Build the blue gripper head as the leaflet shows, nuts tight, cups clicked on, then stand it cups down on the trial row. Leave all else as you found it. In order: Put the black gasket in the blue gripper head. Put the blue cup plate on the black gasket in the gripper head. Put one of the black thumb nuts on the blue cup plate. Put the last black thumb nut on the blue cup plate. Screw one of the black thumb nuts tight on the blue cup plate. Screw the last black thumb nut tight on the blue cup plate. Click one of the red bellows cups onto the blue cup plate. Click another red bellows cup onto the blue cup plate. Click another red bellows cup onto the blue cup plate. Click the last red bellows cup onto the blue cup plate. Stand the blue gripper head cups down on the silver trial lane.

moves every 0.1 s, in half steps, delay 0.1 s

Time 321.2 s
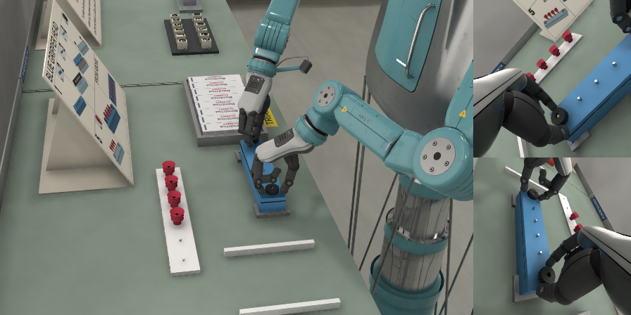C533 R516687565500600500453500411016t510525624i521568625m506544569e548612650 L525687518500600500600500508017t515475624i515431625m507457575e585631455

Rt492509500i507492500
Rt501510499i499491498
Rt508511499i494489497
Rt510508500
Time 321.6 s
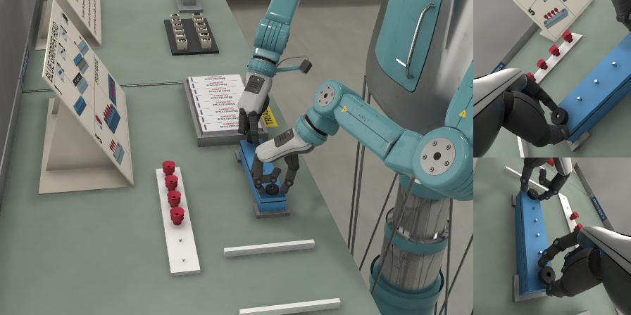C533 R516687565500600500453500411002t500534624i530559624m506544569e548612650 L525687518500600500600500508017t515475624i515431625m507457575e585631455

Rt510506500
Rt510506499i495494498
Rt510507498i494494497
Rt511507498i493494497
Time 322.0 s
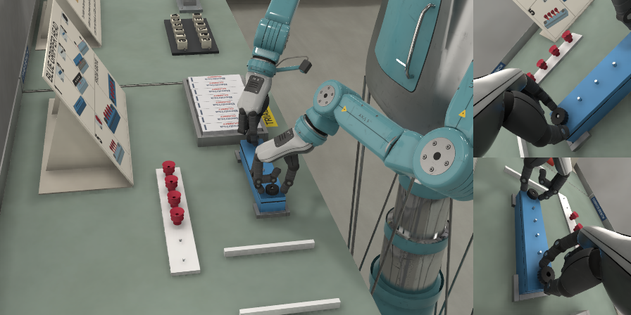C533 R516687565500600500454500411004t503533625i527560625m506544569e548612650 L525687518500600500600500508017t515475624i515431625m507457575e585631455

Rt511508497i493494497
Rt512509497i493493497
Rt511510497i494492497
Rt510511497
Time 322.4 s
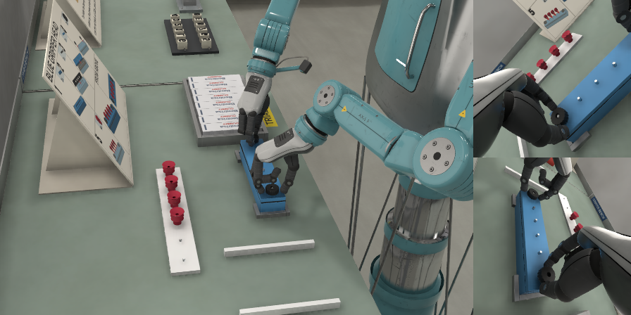C533 R516687565500600500454500411010t510529624i519564625m506544569e548612650 L525687518500600500600500508017t515475624i515431625m507457575e585631455

Rt505501499i497501500
Rt504498499i499503500
Rt502496499i499505500
Rt500497500i501504500
